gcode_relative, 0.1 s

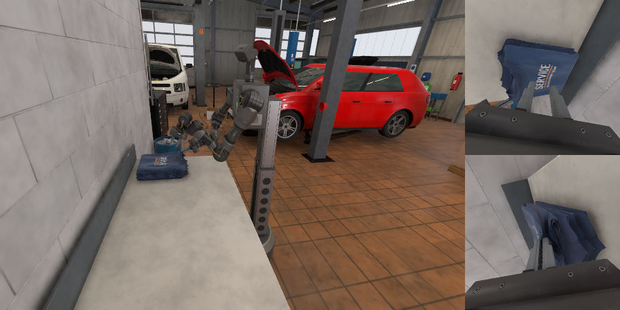R 520 -162 113, 89 26 -36, -36 -4 -93, 4. L 549 73 265, 42 -22 -88, 91 11 40, 30. Base. Camera 335 1474 805, -12 -91 -40, -99 11 4

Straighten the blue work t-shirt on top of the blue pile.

T1 G91 G1 X1.1 Y0.2 Z5.1 A-0.2 B1.6 C0.0 S6.5
